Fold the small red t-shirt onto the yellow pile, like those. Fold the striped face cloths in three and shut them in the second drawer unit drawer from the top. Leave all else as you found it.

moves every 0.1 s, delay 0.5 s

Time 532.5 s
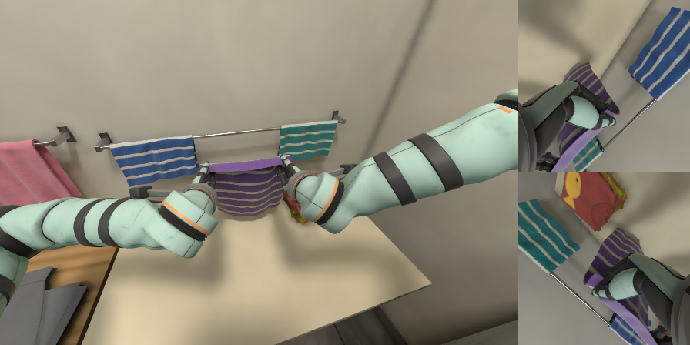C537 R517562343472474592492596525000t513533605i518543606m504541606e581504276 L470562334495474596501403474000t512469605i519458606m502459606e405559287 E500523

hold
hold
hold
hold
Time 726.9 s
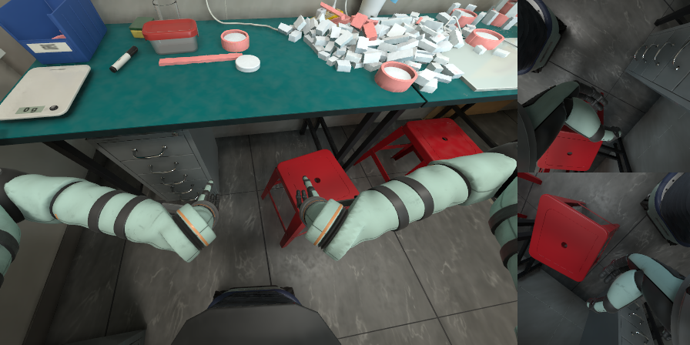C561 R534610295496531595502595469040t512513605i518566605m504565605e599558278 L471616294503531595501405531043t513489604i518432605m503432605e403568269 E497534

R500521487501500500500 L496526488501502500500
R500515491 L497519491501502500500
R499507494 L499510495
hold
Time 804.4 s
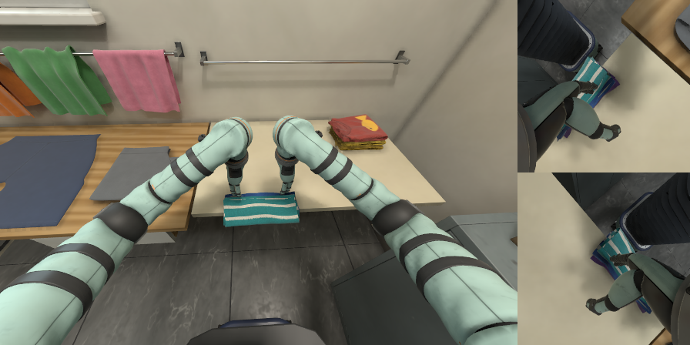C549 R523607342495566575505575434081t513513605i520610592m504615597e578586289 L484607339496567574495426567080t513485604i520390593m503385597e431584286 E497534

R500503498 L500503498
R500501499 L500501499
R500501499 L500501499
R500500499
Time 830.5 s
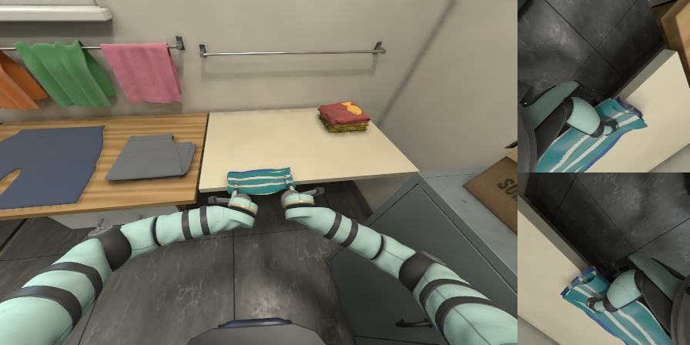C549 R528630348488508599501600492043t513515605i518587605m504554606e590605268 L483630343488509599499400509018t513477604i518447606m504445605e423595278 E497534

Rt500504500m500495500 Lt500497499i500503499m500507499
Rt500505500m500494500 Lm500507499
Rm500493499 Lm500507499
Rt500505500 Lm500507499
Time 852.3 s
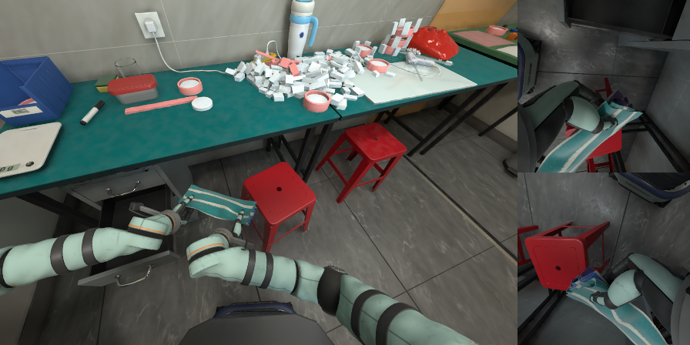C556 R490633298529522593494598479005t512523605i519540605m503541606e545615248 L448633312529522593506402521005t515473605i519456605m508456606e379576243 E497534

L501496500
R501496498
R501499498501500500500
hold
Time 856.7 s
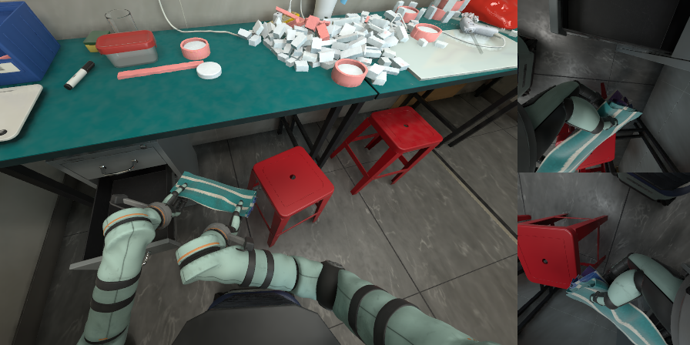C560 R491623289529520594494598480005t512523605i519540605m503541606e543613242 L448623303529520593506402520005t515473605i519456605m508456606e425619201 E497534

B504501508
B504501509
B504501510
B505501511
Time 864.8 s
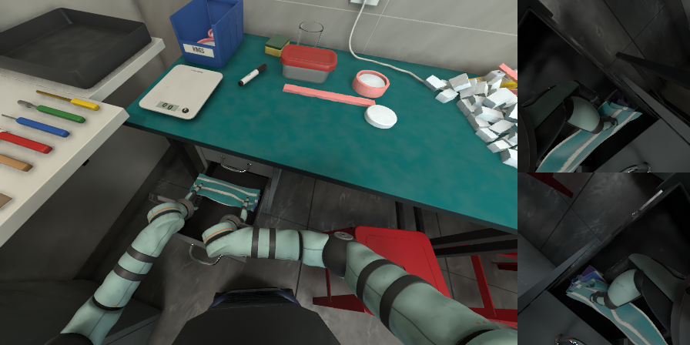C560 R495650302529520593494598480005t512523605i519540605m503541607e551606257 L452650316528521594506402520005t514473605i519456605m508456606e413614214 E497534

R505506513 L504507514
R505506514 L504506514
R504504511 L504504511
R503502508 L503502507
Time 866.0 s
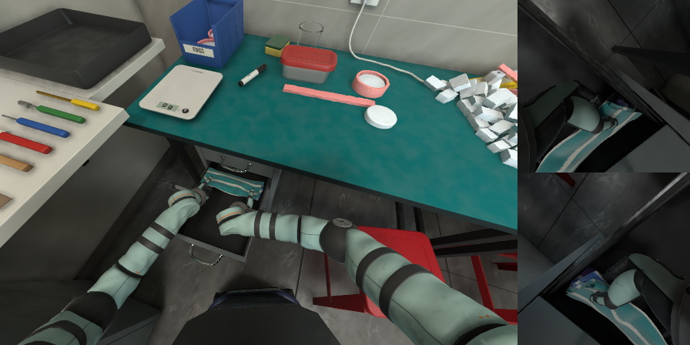C560 R499660315529521593494598480005t512523605i519540605m503541607e550601262 L456660329529521594506402520005t514473605i519456605m508456606e418614227 E497534

hold
R500500499 L500500499
R500502499 L500501499
R501503499500500501500 L500503499e496497506
R501504499 L500505499e495496507
R500506499 L500505499
R500505498500499500500 L500505498
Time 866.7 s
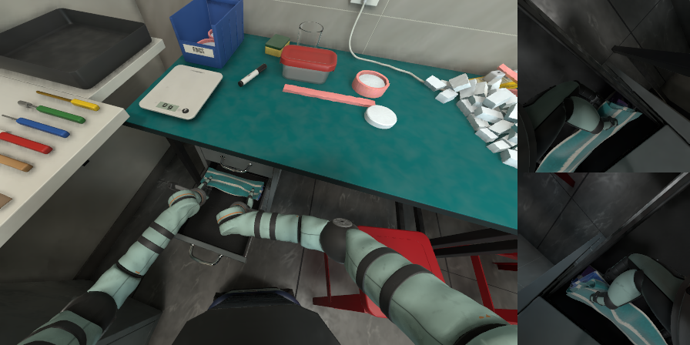C560 R499660315529521593494598480005t512523605i519540605m503541607e549601262 L456660329529521594506402520005t514473605i519456605m508456606e418613227 E497534

R500505497499499501500 L500505497499501501500
R500505496498500501500 L499504496498500501500
R500503495497500501500 L499503495497500501500
R499502494497500501500 L499503494497500501500
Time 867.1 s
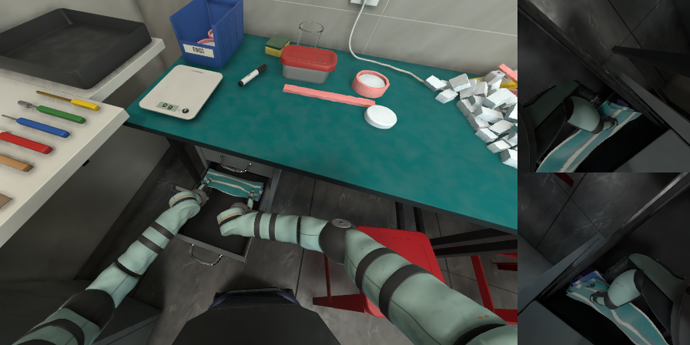C560 R498662315529521593493598480005t512523605i519540605m503541607e548602262 L456662329528521594506402520005t514473605i519456605m508456606e416613228 E497534

R499502494497500501500 L499502494498500501500
R499502494497500501500t504529489 L498502494498500501500
R499502494498500501500 L498502494497500501500
R499502493498500501500 L499502494497500501500
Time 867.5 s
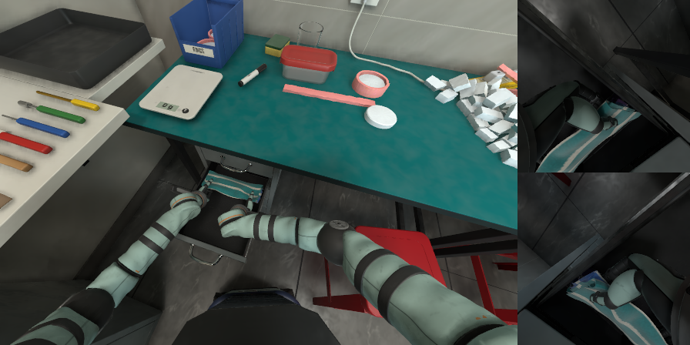C560 R498666314528523593493597478005t512523605i519540605m503541607e548602261 L455665328528523593507403522005t514473605i519456605m508456606e416613228 E497534

R499502493497500501500 L499502494497500501500
R499502494496500501500 L499502494496500501500
R499502494495500501500 L499502494496500501500
R499502494495500501500 L499501494496500501500
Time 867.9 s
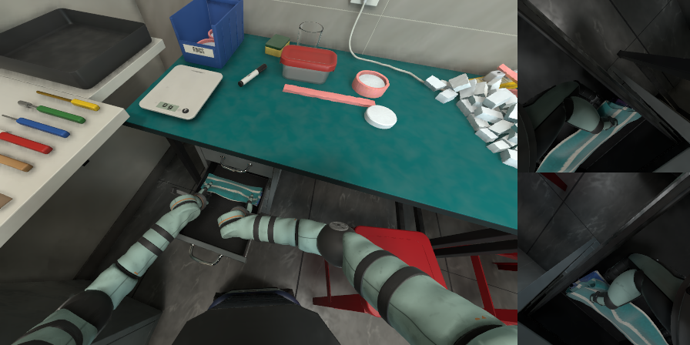C560 R497667312528528592491596474005t512523605i519540605m503541607e548603260 L454667325528527592508404526005t514473605i519456605m508456606e415613228 E497534

R499502494496500502500 L498502494495500502500
R499502494496500502500 L499502494495500502500
R499502494495500501500 L499502494496500502500
R499502494495500501500 L499502494496500501500
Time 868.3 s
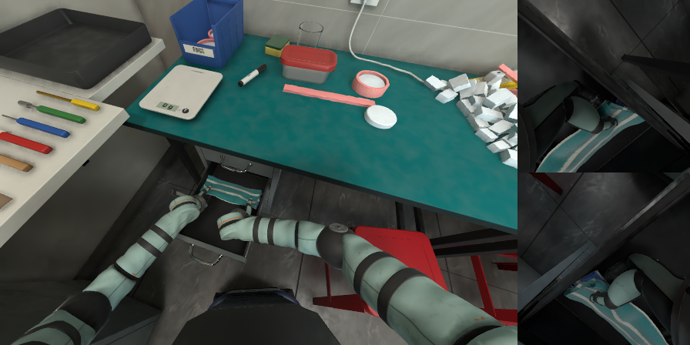C560 R497669309527533591490595469005t512523605i519540605m503541607e548603260 L454669323528532590510405531005t514473605i519456605m508456606e415612227 E497534

R499501495497500502500 L499501495496500501500
R500500497498500501500 L499500497
R500499498 L500499498499500501500
hold
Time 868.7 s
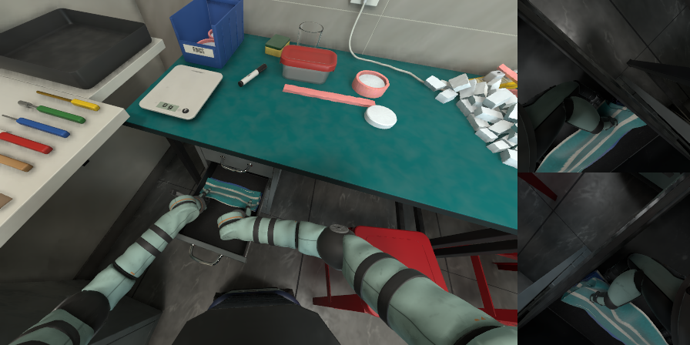C560 R496671306526539588488592463005t512523605i519540605m503541607e548604259 L453671320527539588512408537005t514473605i519456605m508456606e414612228 E497534

L500498500
hold
hold
hold
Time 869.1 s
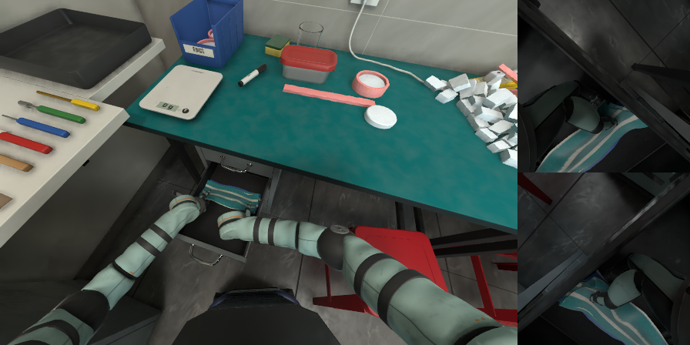C560 R495673305526544586487590458005t512523605i519540605m503541607e548604259 L452672318527543586513410541005t514473605i519456605m508456606e414612228 E497534

hold
R502498500
hold
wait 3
R500499498498500501500 L500499499499500500500
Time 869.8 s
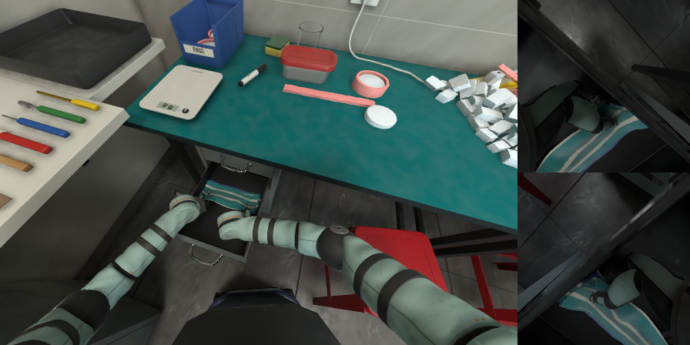C560 R495672305526544586487590458005t512523605i519540605m503541607e548604259 L452673318527544586513410542005t514473605i519456605m508456606e414612228 E497534

R500500497497500501500 L500499498497500501500
R500500497496500501500 L500500497495500502500
R499500497495500502500 L500501496494500502500
R499501496494500502500 L499501496494500502500
R499501496494500502500 L499500497494499502500
R499501496494500502500 L500500497494499502500e507501506
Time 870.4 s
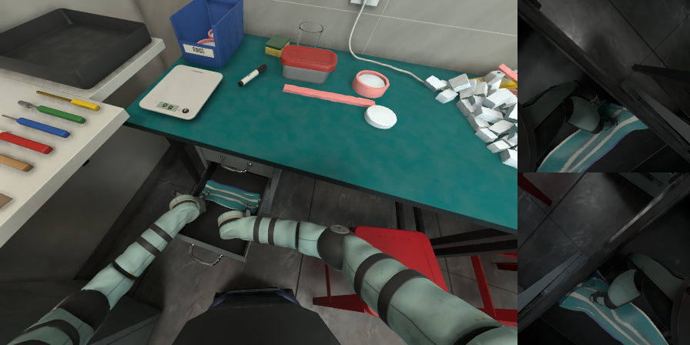C560 R495673304526546585486589456005t512523605i519540605m503541607e549604259 L452673318527545585513411543005t514473605i519456605m508456606e414612228 E497534

R500501496494501502500 L500501497494500502500
R500500497495500501500 L500501497495500501500
R500500498497500501500 L499501497497500501500
R500500499498500501500 L500501498498500501500
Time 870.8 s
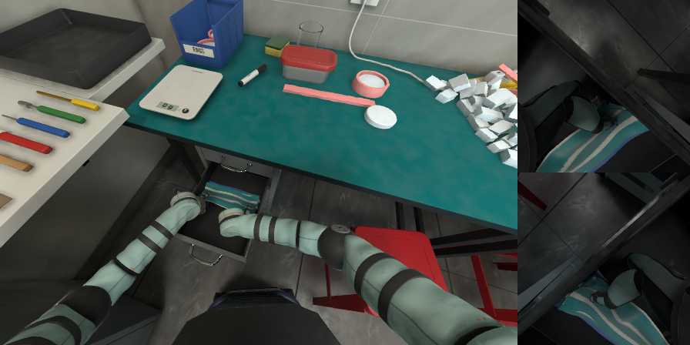C560 R495674303524553581484585450005t512523605i519540605m503541607e549604259 L452674317525553581516415550005t514473605i519456605m508456607e415611231 E497534

R501499499
hold
hold
hold
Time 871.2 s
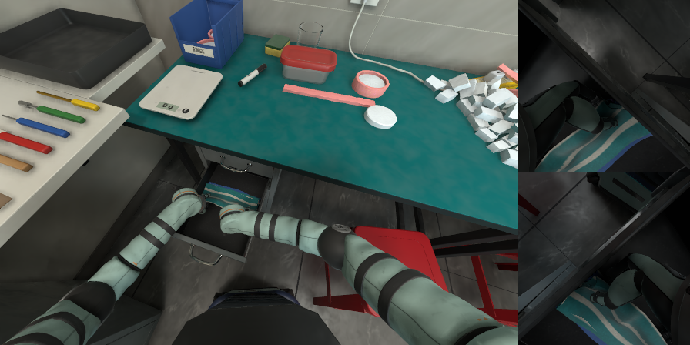C560 R494675302523559577483580443005t512523605i519540605m503541607e548603260 L451675316524559577517419557004t514473605i519456605m507456606e416612232 E497534

R500498500 L500499499499500501500
R501497500499500500500t503521493i498491496m500497497 L500498499t501481493i498508496m496504497
R501495500498500500500t501505498i500509500m500510499e500496505 L500498500499500501500t499498498i499493500m496491499
R500495500498500500500t501493499i499520500m500521500 L500497500498500501500t499510499i499483500m498484499
R501496501t501490500i499520500m500517499 L500497499t499512500i499482501m499483500
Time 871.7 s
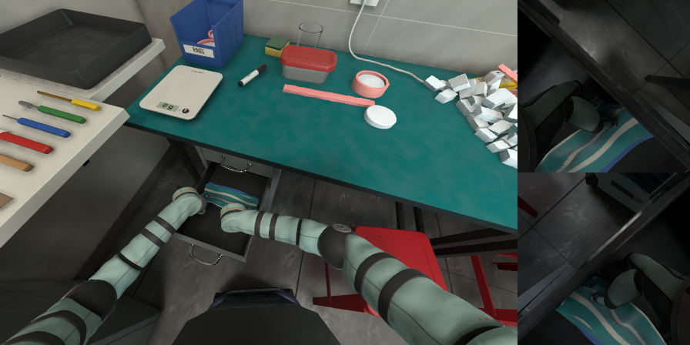C560 R494676302523561576482580442005t512523605i519540605m503541607e549603260 L451675316523560576517420558004t514474605i519456605m507457606e417612233 E497534

R501497500498500501500t500489501i499518499m500515500 L500498499498500500500t499512500i499486500m499484500
R501498499t500495500i500509499m501517500 L500499499498500501500t500506500i499490500m499482501
R501498500498500500500t500499500i500508500m501519501 L500499499t500501500i500491500m499480501
Ri500507501m501520502 L500500499499500500500i500492500m499479502
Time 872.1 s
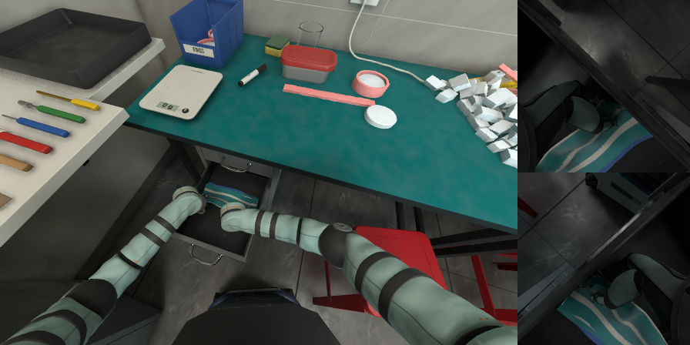C560 R494674302523562575482579441009t512525604i518546606m503546606e549602261 L451674316523562575518421559008t513474604i519451605m504455605e417611234 E497534

Rm501519502 Li500493501m499480503
Rm501518502 Li500494501m499481503
Rm501519502 Lm499480503
Rm500519502 Lm499480503
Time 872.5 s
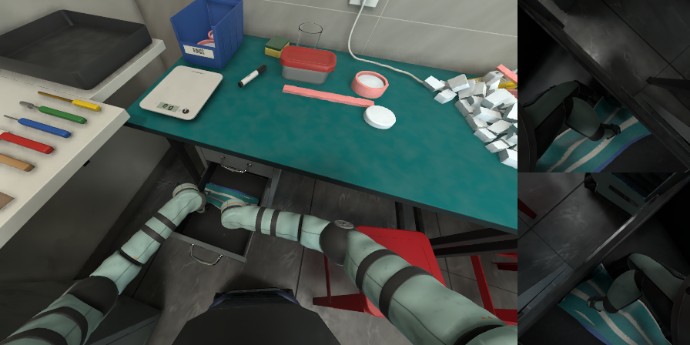C560 R494673303522564574481577439031t513515604i517561604m504555602e550602262 L451673316522564574519423561030t513486604i517439604m504446602e417611235 E497534

Rt500497500i500507500m500523502 Lt500503500i500492501m499476502
R501500498t500495500i500510500m500527501 L499502497t500505500i500489500m499472500
R500498498t500495500i501510500m500528500 L499500497500500501500t500505500i500488500m499471500
R500497497499500499500i501508500m500527499 L499498496499500501500m500472499
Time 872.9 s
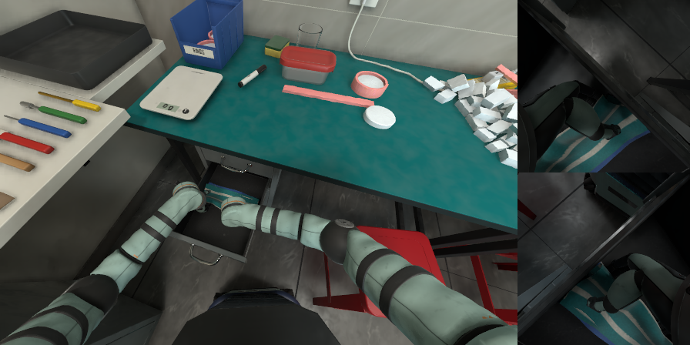C560 R494673303522565573481576438034t513515604i517564605m504560603e550602263 L451673317523564573519424562034t513485605i517436605m503441604e417611236 E497534

R500496495 L498496495499500501500i501491499m500474498
R499497493499500500500m500520499 L497497493499500501500
R498498491i500497500m499515499 L497499491i500498499m500483498
R498499490i499495500m499511500 L497500489500500500500i500505500m500487499
R498500489500500500500i499495500m499508500 L497501489i500507501m500490500
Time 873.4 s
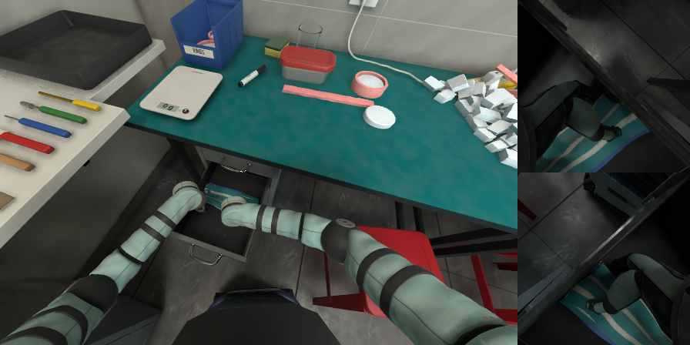C560 R494671303522565573481576438047t513511604i518571605m504569604e550602263 L451671317522565573519424562045t513489605i517430606m503432605e416611236 E497534

R498501489499500500500m499506501 L497501490500500500500i500506501m500492500
R498501490m500504501 L497501490499500501500m500494501
R497500490m500502501 L498501489m500496501
R497500489499500500500m500502501 L498501489i500501500m500498501
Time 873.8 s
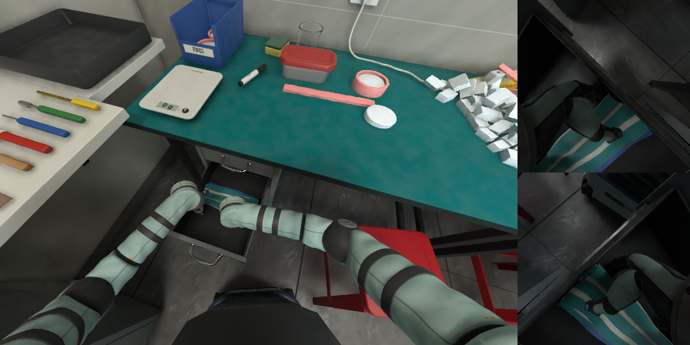C560 R494670300522566571480575437054t513510604i518574605m504578605e551602262 L450670314522567571520425564055t513490605i518423605m503422605e415611234 E497534

R498500489m500500501 L497500490m500499501
R498499490m500499500 L498500490499500500500m500499501e500502493
R498499492m500498500 L498500492m500500501
R499499494m500496499 L499499494m500501500
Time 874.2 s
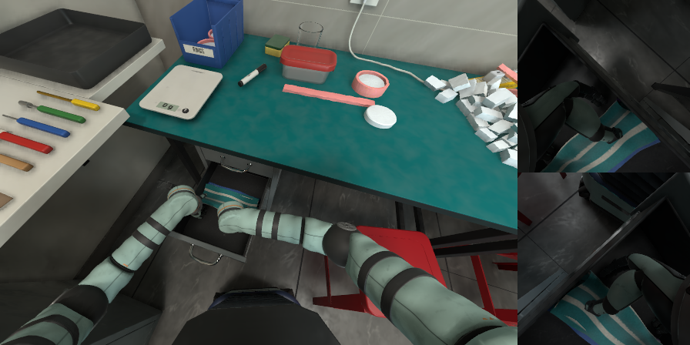C560 R492670295522567571480574436051t513510604i517569605m503577606e551604260 L449670309521568571520426565051t513490605i518430606m503422605e413611230 E497534

Rm500494499 Lm500502500
L500499498m500504499
Lm500505499
hold
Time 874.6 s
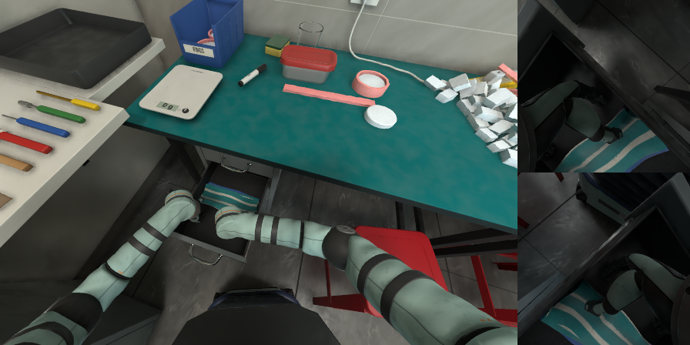C560 R491670291522568570480574435051t513509604i517569605m503576606e551605259 L448670305521568570520427565050t513490605i518431605m504425606e412612226 E497534

Rm500499500
hold
R500500499 L501499500
hold
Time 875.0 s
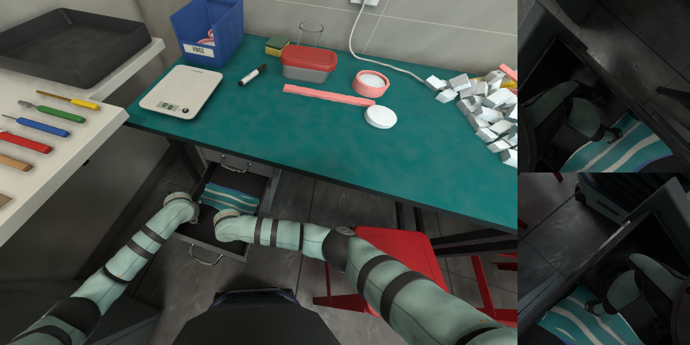C560 R491670290522568570480574435048t513509604i517569605m503570605e551605258 L448670304521568570520427565048t513490605i518431605m504428606e411612225 E497534

hold
hold
R501494499 L501494499501500500500
R501487499 L501488499502500500500
R500481500 L501482499503500499500
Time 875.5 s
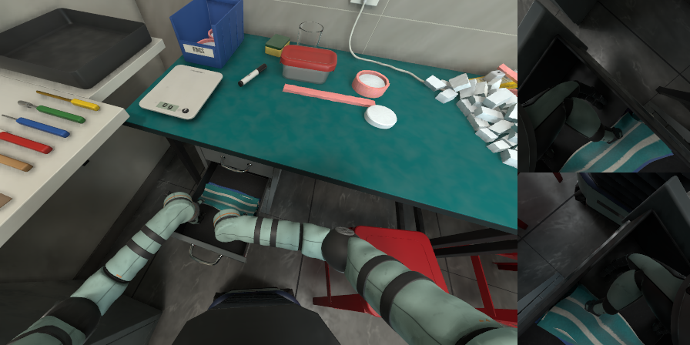C560 R491670290522568570480574435047t513510604i517569605m503569605e551605258 L448670304521568570520427565047t513490605i518431605m504431605e412612225 E497534

R500477500 L501478499504500499500
R500476499501500500500 L501476499504500499500
R501476499 L501475499504500498500
R501476499 L502475499505500498500e497499495
R500476499 L503475499506500498500e498500494
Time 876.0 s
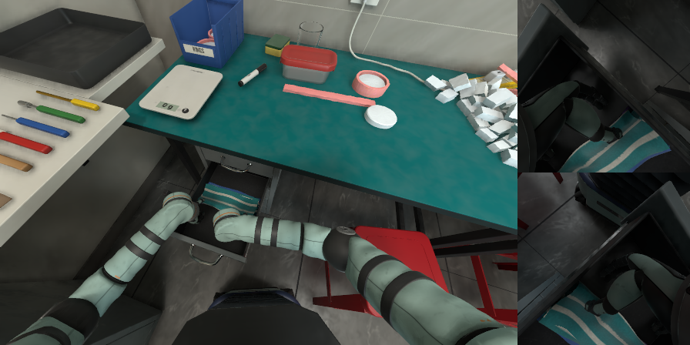C560 R491667290522568570480574435047t513510604i517569605m503569605e552604259 L448667304521567571520426564047t513490605i518431605m504431605e410611224 E497534

R500476497501500500500 L503475498507500498500e496499494
R500477496502500499500 L502476498507500498500e495499495
R500477495 L503476499506500499500e496499496
R500478494 L503476499506500499500e497499497
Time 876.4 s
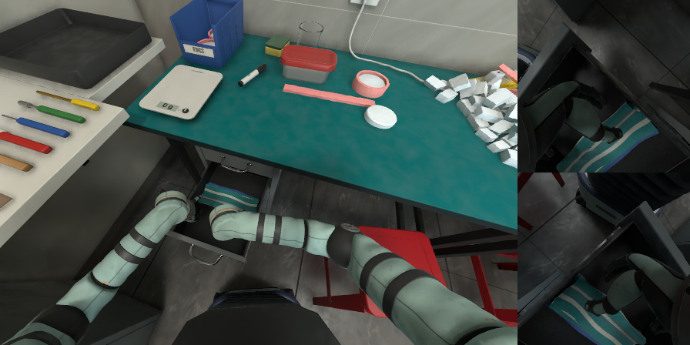C560 R491656290521567571480574436047t513510604i517569605m503569605e554603261 L448657304523562575518421559047t513490605i518431605m504431605e407610222 E497534

R500478494501501500500 L504475498507500498500e497499496
R500479493e498492510 L504476498507500498500e498499497
R500483494501500499500e499488513 L504480498505500498500e499500499
R501488496e499490511 L503486499503500499500
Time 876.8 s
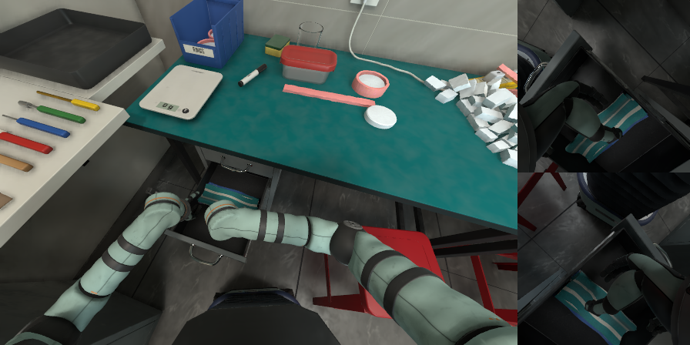C560 R491646289522566572481575437047t513510604i517569605m503569605e554602262 L449646303525553581515415551047t513490605i518431605m504431605e405610219 E497534

R501493497 L502492499
L501497499501501500500
hold
hold
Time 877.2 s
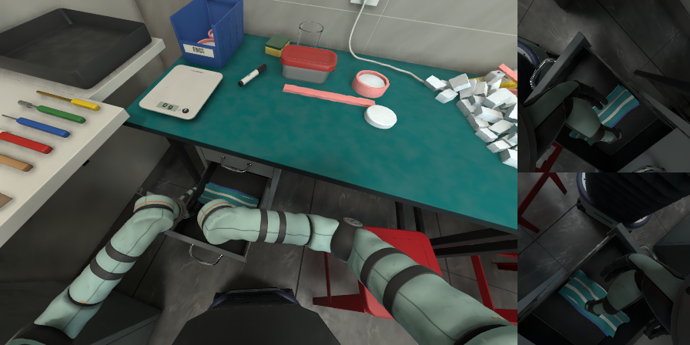C560 R490638286522565573481576438047t513510604i517569605m503569605e553600265 L451636303526544586513410542047t513490605i518431605m504431605e404609218 E497534

R499498493499499501500t500503500i500497500m500497500
R497498486497498501500t500505500i500495500m500495500e500496504
R496498479495496501500i500495500m500495500e499492508
R495499474494495501500t500504500i500495500m500495500
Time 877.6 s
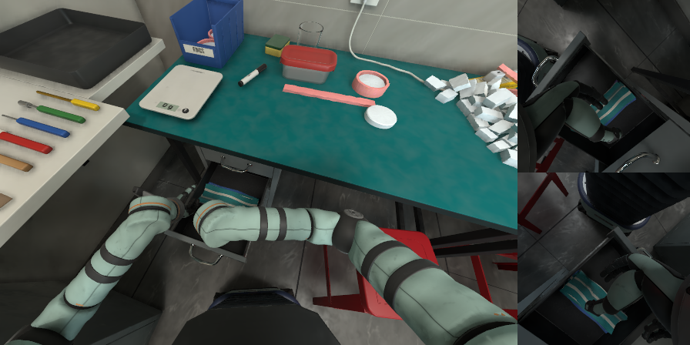C560 R490635286522565573481576438047t513510604i517569605m503569605e553598267 L451633303527542587513409540047t513490605i518431605m504431605e404609217 E497534

R494500471493495502500t500504500i500495500m500495500
R494500470492495502500t500504500i500496500m500495500
R495501470492495502500t500504500i500496500m500495500
R495502471493495501500t500504500i500496500m500495500
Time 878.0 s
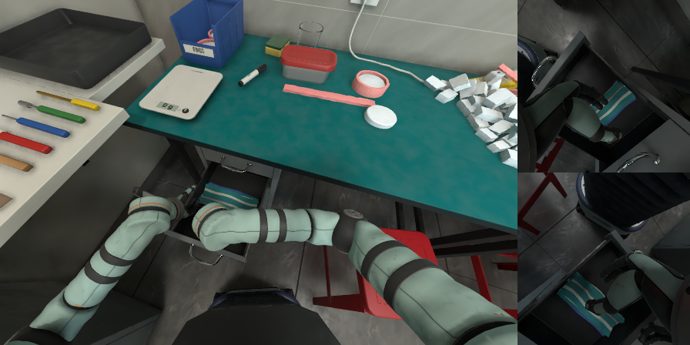C560 R489635282520567571482574435041t513513604i517566605m503566605e553597268 L451633303527542587513409540047t513490605i518431605m504431605e404609217 E497534

R494503472494495501500t500504500i500496500m500495500
R494506472495495501500t500504500i500496500m500495500e494510487
R495509472495495501500t500504500i500496500m500495500e495512485
R495511474495495500500t500505500i500496500m500495500e496511485
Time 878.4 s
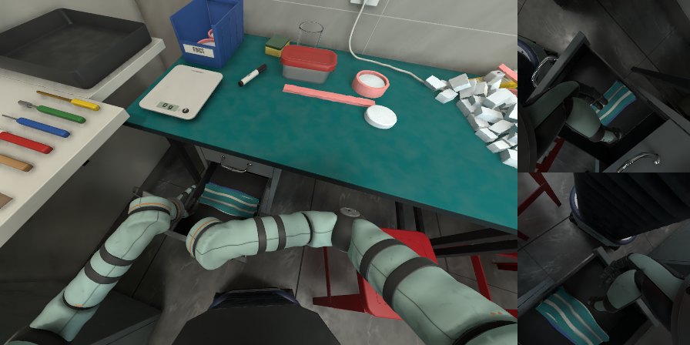C560 R486636269513575565486566427030t513517604i517560605m503560605e551598266 L451633303527542587513409540047t513490605i518431605m504431605e404609217 E497534

R497516480495495500500i501496500m500495500
R498521486495495501500t500504500i501496500m500495500
R499525493497497501500t500505500i500496500m500494500
R501527499t500505500i500496500m500494500
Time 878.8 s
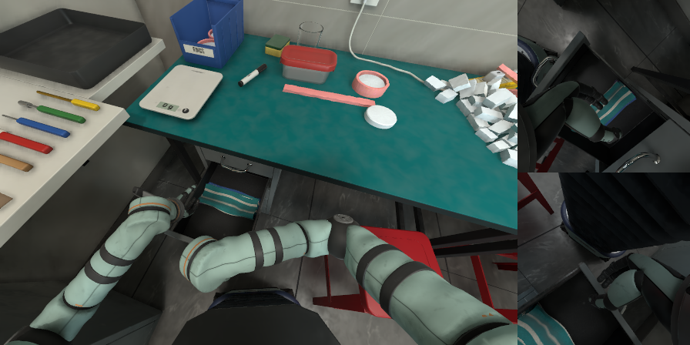C560 R483639256507580559491560420020t513521605i517556605m503553605e549602262 L451633303527542587513409540047t513490605i518431605m504431605e404609217 E497534

R502528502t500505500i500495500
R502527503t500505500i500495500
R501522503t500505500i500495500
R501515502t500505500i500496500
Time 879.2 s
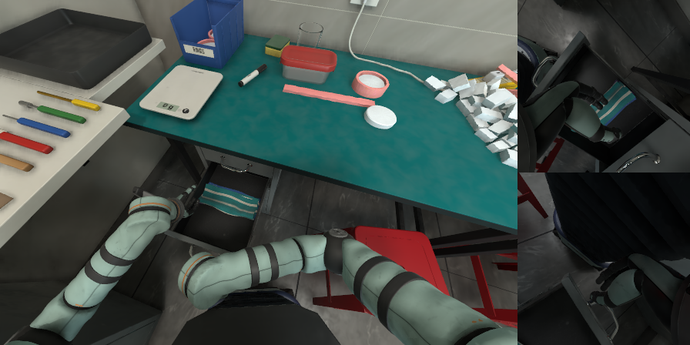C560 R481648248502584554497554416010t513526605i518551605m503547606e549607255 L451633303527542587513409540047t513490605i518431605m504431605e404609217 E497534

R501507500t500504499i500497499m500498499
Rt501511496i499492497m500496498
Rt502519491i498487494m501493496
R501498500t501512495i499491497m500496498
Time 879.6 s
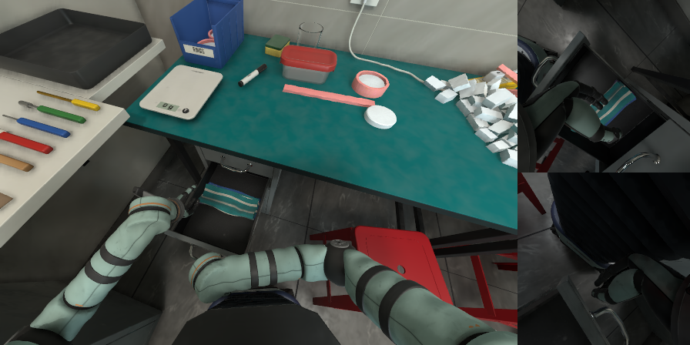C560 R482661249502585553497553416000t513532605i518545605m503542606e550609251 L451633303527542587513409540047t513490605i518431605m504431605e404609217 E497534

Rt501502499i501497499m499500500
Rt501501499i502497499m499501500
R501498501
R502498503501500500500t500502499i500498499m501500500
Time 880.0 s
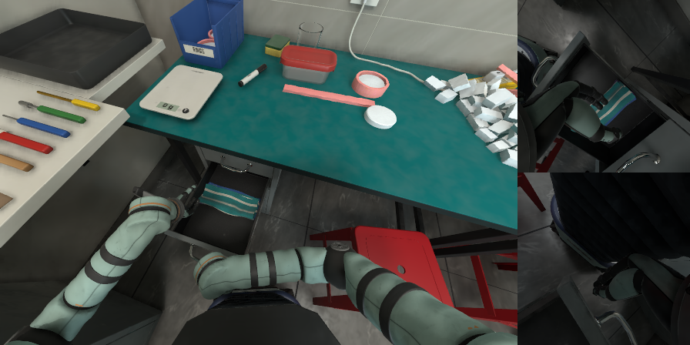C560 R482664250502584554497554416000t513536604i518543605m503541605e550610250 L451633303527542587513409540047t513490605i518431605m504431605e404609217 E497534

R503499506503500500500
R504499510505499500500e503501500
R504499512506499500500
R504499511506500500500
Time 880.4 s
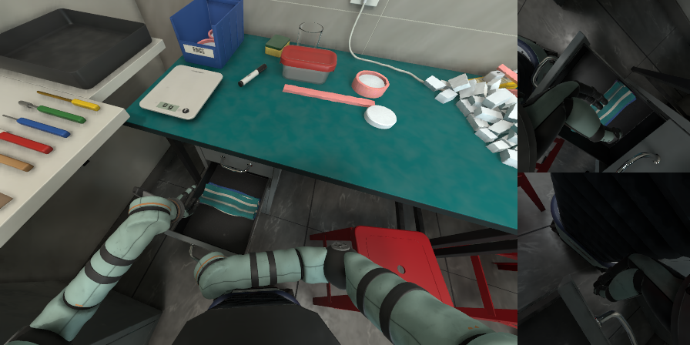C560 R482664250502584553497554416000t512536604i518543606m503541605e551610251 L451633303527542587513409540047t513490605i518431605m504431605e404609217 E497534

R505499512506501500500t501505498i499495498m500498499
R505499513506501500500t502513494i499489495m500495497
R505499513507500500500t503520490i498484493m500492496
R505499512507500499500t502512495i498490496m500495498
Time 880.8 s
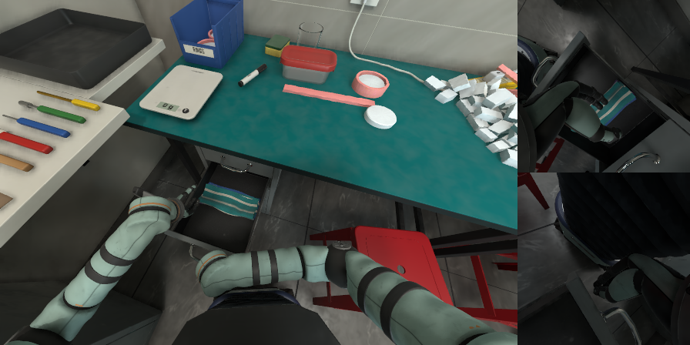C560 R483664254502582558497558418000t513535604i518543605m504541605e552610251 L451633303527542587513409540047t513490605i518431605m504431605e404609217 E497534

R505500512507501499500t501503499i498495498m501495499
R504500513507501500500t502500501i499497499m501497500
R504500513506501500500t502501500m501499499
R505499512506501500500t501503499i499494498
